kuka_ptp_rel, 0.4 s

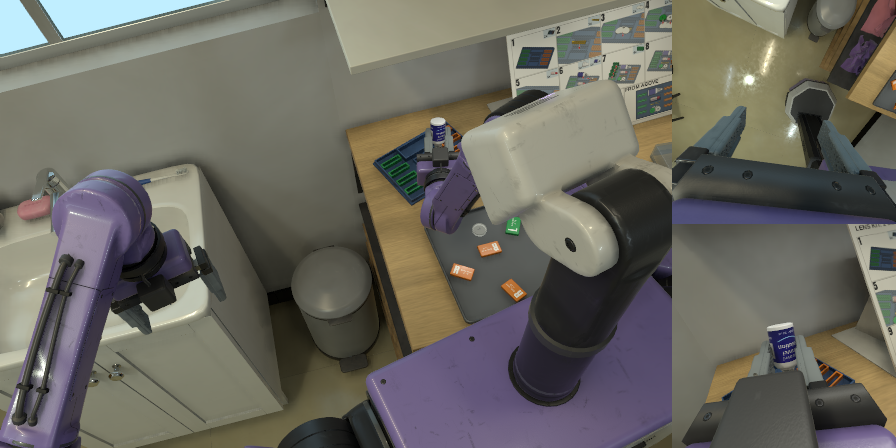R joints 108 -12 8 90 -111 -92 -167, 656 -223 928, 89 -45 -3, -45 -89 0, 31. L joints 159 80 60 120 9 -158 -67, 340 341 1205, 0 0 -100, 0 -100 0, 94. Torso joints 768. Base. Camera -71 197 1827, 56 -12 -82, -39 -91 -14

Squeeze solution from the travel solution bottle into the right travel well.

R: GRIP(1.0)
